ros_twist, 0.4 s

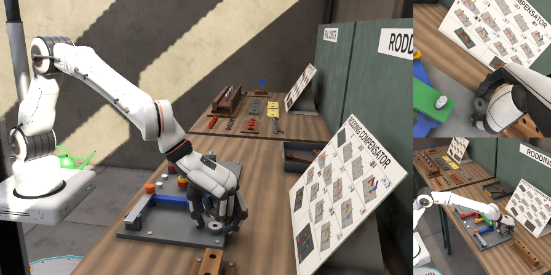R 715 -275 885, 0 0 -100, 100 -4 0, 46, tips 21 33 176, 34 100 178, 9 100 178, -14 57 94, -30 56 85. Base. Camera 794 -997 1341, -13 94 -31, 99 14 2

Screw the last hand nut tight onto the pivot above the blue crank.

twist: {linear: {x: 0.000, y: 0.000, z: 0.000}, angular: {x: 0.00, y: 0.00, z: 0.00}}
gripper: {position: 0.036}
thumb: {thumb_x: 0.000, thumb_y: 0.012, thumb_z: 0.000}
index: {index_x: 0.000, index_y: -0.010, index_z: 0.000}
middle: {middle_x: 0.000, middle_y: -0.018, middle_z: 0.000}
ring: {ring_x: 0.000, ring_y: 0.000, ring_z: 0.000}
little: {little_x: 0.000, little_y: 0.000, little_z: 0.000}
cmd_vel: {linear: {x: 0.000, y: 0.000}, angular: {z: 0.000}}
